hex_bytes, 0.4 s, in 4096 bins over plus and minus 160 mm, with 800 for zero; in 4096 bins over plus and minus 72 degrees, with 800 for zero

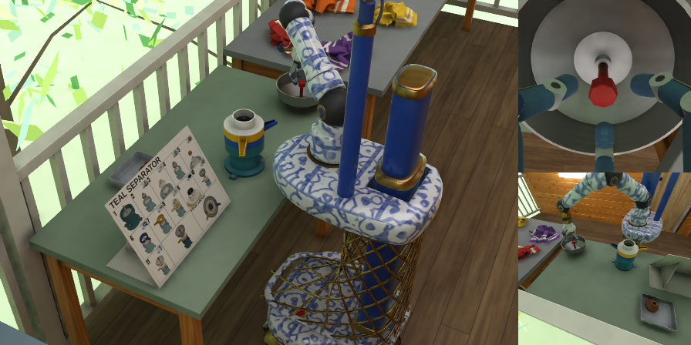R 173 1383 2237, 0 100 1, 74 -1 68, 52, tips 0 -34 147, 29 17 147, -29 17 147. Base. Camera 2242, 0 64 77, 100 -1 0

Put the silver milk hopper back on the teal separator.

805807AED800800800A2A800800800800800800800800800800800800
